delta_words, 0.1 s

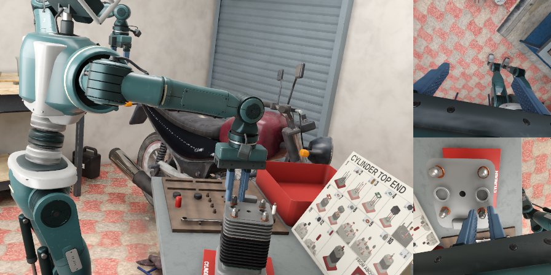R 112 388 956, 0 100 0, -98 0 -20, 19. L -335 222 1822, 0 100 0, 57 0 -82, 110. Base. Camera 592, 3 26 97, 99 -12 0

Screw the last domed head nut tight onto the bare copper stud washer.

R right 0 tipaway 0 L right 0 B500500500
